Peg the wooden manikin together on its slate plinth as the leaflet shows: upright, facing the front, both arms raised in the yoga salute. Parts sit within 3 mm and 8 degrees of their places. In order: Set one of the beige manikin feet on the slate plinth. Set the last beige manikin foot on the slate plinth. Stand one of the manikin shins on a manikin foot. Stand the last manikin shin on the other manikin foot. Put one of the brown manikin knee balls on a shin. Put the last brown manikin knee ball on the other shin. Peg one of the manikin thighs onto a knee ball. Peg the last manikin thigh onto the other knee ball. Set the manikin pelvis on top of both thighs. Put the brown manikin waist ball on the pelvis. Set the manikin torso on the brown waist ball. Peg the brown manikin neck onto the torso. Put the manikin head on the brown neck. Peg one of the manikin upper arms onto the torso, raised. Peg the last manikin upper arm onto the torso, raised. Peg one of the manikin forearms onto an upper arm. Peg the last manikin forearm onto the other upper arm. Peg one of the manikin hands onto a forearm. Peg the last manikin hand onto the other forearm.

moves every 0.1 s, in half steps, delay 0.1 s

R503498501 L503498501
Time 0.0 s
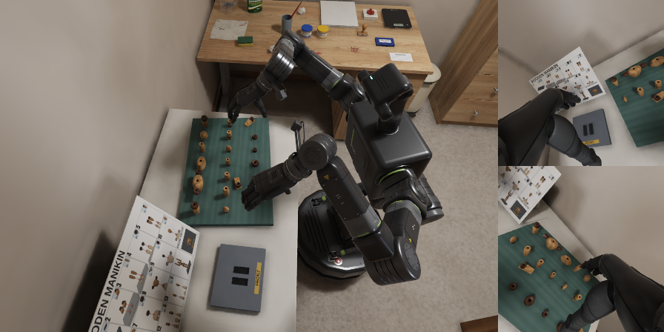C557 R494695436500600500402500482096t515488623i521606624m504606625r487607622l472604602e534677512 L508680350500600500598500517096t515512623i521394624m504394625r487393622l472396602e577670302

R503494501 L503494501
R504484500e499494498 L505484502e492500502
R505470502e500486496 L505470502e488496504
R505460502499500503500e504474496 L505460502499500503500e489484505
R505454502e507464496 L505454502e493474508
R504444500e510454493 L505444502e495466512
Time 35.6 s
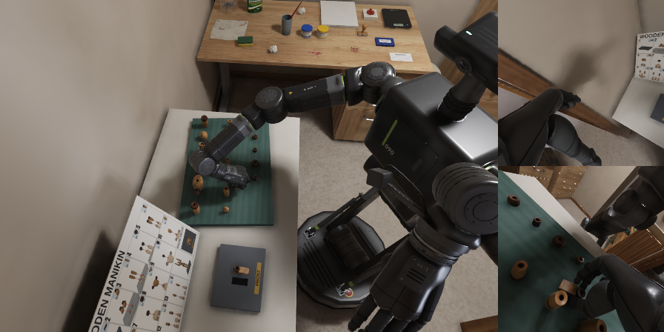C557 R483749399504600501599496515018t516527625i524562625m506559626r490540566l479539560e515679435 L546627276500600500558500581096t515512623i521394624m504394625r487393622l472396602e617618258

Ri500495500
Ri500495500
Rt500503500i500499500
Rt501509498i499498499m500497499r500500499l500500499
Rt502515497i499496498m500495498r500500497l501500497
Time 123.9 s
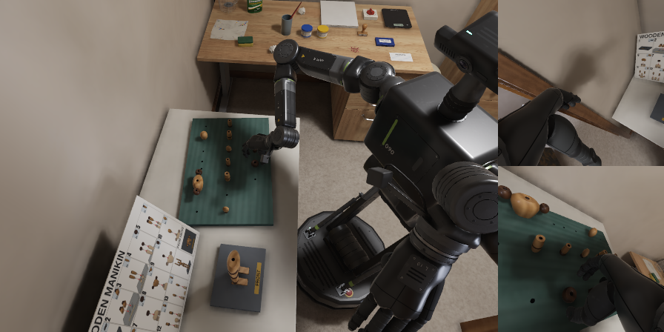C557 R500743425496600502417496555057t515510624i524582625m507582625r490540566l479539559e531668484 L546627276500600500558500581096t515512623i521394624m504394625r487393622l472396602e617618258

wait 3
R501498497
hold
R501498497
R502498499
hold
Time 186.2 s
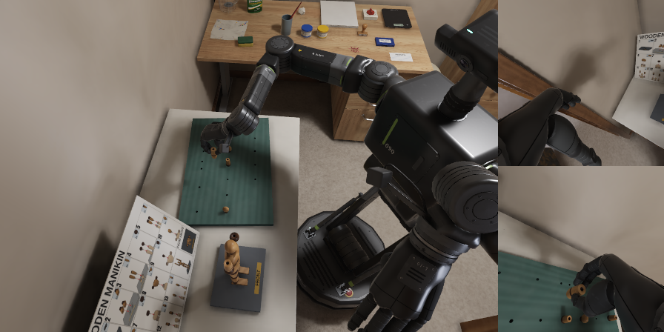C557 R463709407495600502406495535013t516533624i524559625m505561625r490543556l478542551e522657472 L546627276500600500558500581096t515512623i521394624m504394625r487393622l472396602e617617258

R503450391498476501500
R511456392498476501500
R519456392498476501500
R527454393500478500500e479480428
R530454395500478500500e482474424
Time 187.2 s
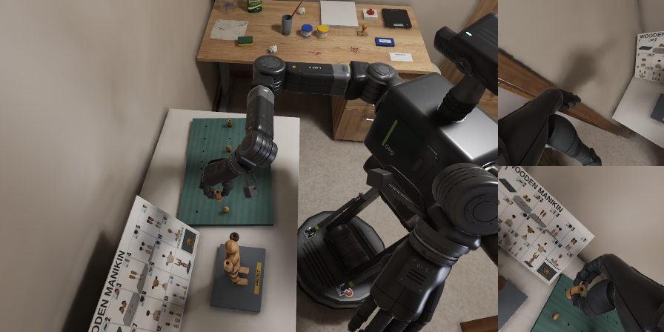C557 R474686353495600500400495497013t515533624i524559625m505561625r490543556l478542551e510648435 L546627276500600500558500581096t515512623i521394624m504394625r487393622l472396602e617618258

R543456402500488500500t500511497
R540458406500492500500e514472412
R537466417t500513496i499493498m500493497e519472417
R527478437498498501500
R520492459
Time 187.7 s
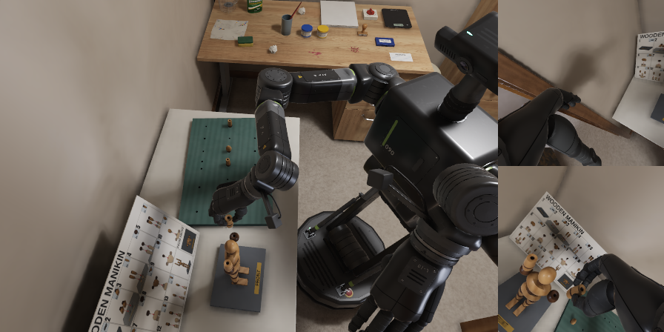C557 R483677329495600500401495489012t515533624i524559625m506561625r490543556l478542551e513642413 L546627276500600500558500581096t515512623i521394624m504394625r487393622l472396602e617618258

R510496484t501514495m500492497
hold
R500498504t501515495
Ri498493498
hold
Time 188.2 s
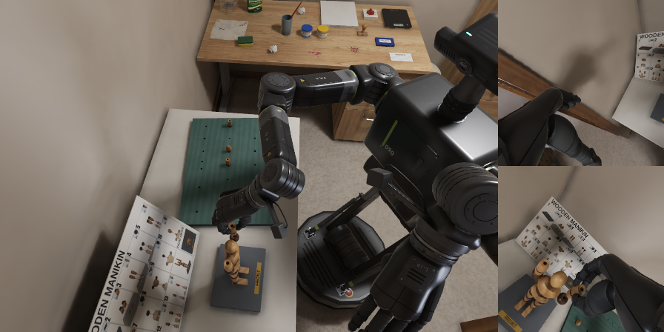C557 R485676325495600499401495489012t515533624i524559625m506561625r490543556l478542551e514641407 L546627276500600500558500581096t515512623i521394624m504394625r487393622l472396602e617618258

hold
hold
R501500506
hold
R501498506
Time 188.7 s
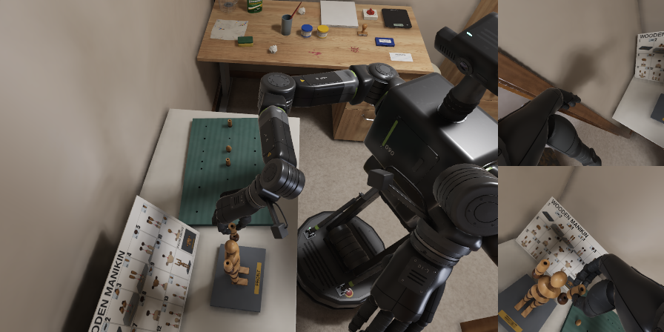C557 R485676325495600499401495489012t515533624i524559625m506561625r490543556l478542551e514641407 L546627276500600500558500581096t515512623i521394624m504394625r487393622l472396602e617618258

hold
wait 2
R504504503501500502500
R505512502502500504500
R505514502
R504510503
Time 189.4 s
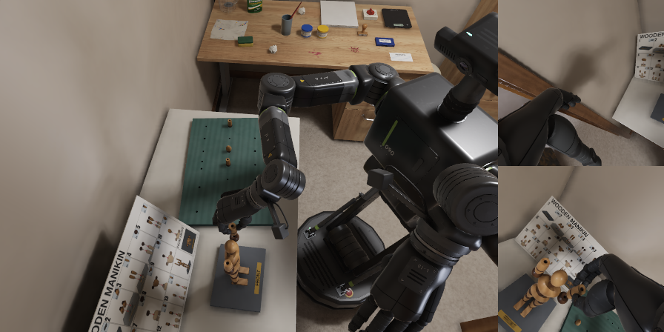C557 R485678325494600500401494489012t515533624i524559625m506561625r490543556l478542551e514642407 L546627276500600500558500581096t515512623i521394624m504394625r487393622l472396602e617618258

R502510504
R502512504
hold
hold
hold
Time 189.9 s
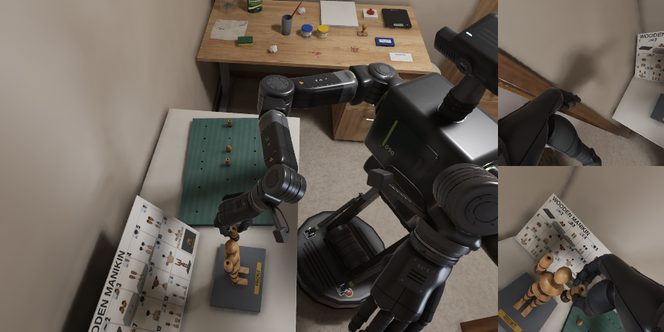C557 R486681325493600500401493489012t515533624i524559625m506561625r490543556l478542551e514644407 L546627276500600500558500581096t515512623i521394624m504394625r487393622l472396602e617618258

R499504503t501511497i499494498m500493498
R499508503t500504499i500498499m500498499
R502508504t500499500i500501500m500501500
R502504504t500499500i500502500m500502500
R502500504t500499500i500502500m500502500
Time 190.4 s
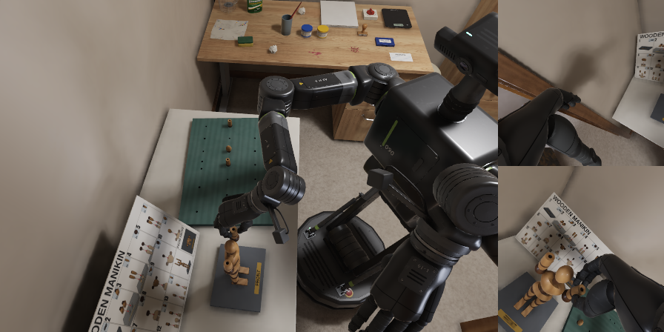C557 R486682325493600500401493489015t515531624i524560625m506562625r490543556l478542551e514644407 L546627276500600500558500581096t515512623i521394624m504394625r487393622l472396602e617618258

R502492504t500498500i500502500m500502500
R500476504t500494500i500507500m500505500r500499501l500499501
R497462513t500489500i500513500m500510500r500497503
R489472537498504501500t500490500i500512500m500510500r500498506l501498505
R480492566500510500500l501499504e488494551
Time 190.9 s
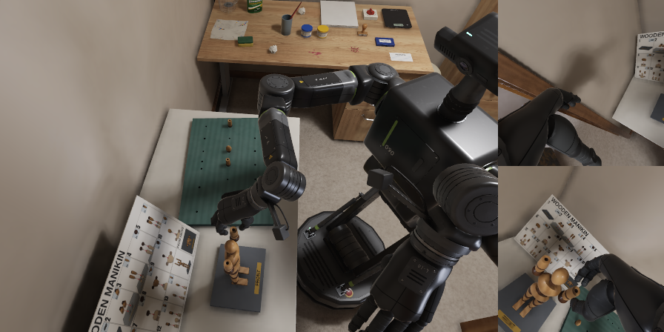C557 R485678326493600500401493489033t514523624i524571625m506571625r490540558l478541552e514643408 L546627276500600500558500581096t515512623i521394624m504394625r487393622l472396602e617618258

R469518590500516500500m501503500r500500503l501498504e484510571
R465532600500520500500t501498500r500500502l501499503e486516579
R466546607500522500500r500500502
R468548606500524500500r500500502l500500502
R472550604501526497500r500500502
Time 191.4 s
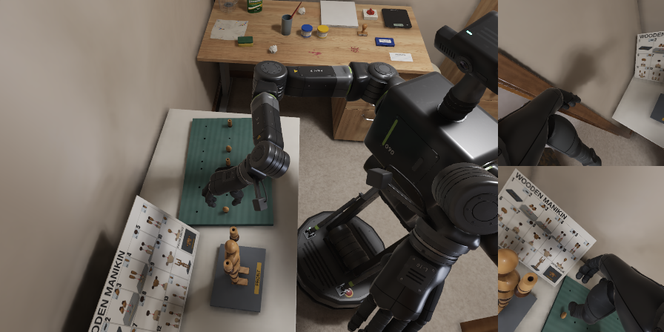C557 R477685349493600501400493505043t515518624i524575625m507576625r490540564l479538558e511645425 L546627276500600500558500581096t515512623i521394624m504394625r487393622l472396602e617618258

R476552604501528497500r500500502
R482554603500530500500l500501501e505522567
R488558605500532500500
R495560601500530500500
R499562601502530499500
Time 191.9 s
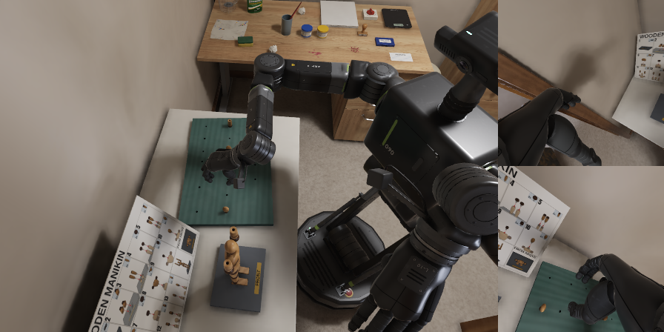C557 R472699375494600502405494530043t515518624i524575625m507576625r490540566l479539560e511653444 L546627276500600500558500581096t515512623i521394624m504394625r487393622l472396602e617618258

R503564599502530499500
R503564599500530500500
R504566597499528498500e522524558
R505568598499528498500e525520559
R506568596500526500500e526516556
